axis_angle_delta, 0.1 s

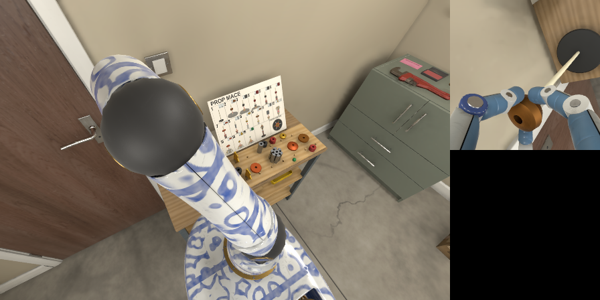R 579 70 386, 48 -23 -85, -44 77 -46, 31, tips 0 -10 146, 9 8 146, -42 25 147. Base. Head -29 54. Camera 4 116 867, 51 -28 -81, -48 -88 0

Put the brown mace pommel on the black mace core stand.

position: 0.0 -0.1 -1.1; rotation: 0.61 -0.34 0.71 0.7; gripper: 1.6; thumb: 0.0 0.7 -0.4; index: -0.5 0.0 -0.2; middle: 1.6 -1.1 -0.3
base: 0.0 0.0 0.0
head: 0.1 -0.1
